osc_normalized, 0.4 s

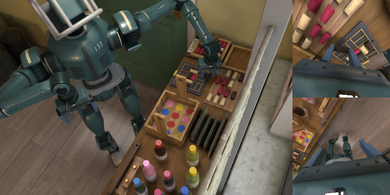R 333 -115 352, 0 0 -100, 0 -100 0, 110. L 234 541 72, -7 -2 -100, -37 -93 5, 44. Base. Camera 968 6 1221, -55 13 -82, 42 90 -13

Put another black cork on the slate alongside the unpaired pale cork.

[0.000, 0.000, 0.000, 0.000, 0.000, 0.000, -1.00, -0.360, -0.031, 0.007, -0.046, 0.004, -0.460, 0.31, 0.000, 0.000, 0.000]
